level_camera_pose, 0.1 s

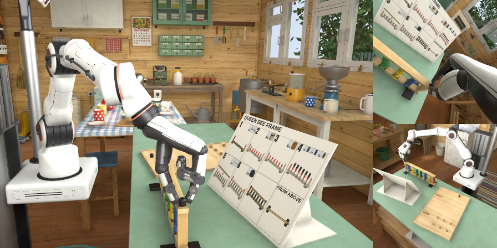R -7 325 653, 3 98 -18, 98 1 21, 3, tips 21 48 177, 22 82 178, 9 63 94, -14 60 83, -31 58 75. Base. Camera 486, 0 23 97, 100 -1 0
R498581413503598482598501521003t500500500i500500500m500500500r500500500l500500500 B500500500

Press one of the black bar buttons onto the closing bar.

R498582413503598482598501521000t501508498i501492498m500500497r499501497l500501498
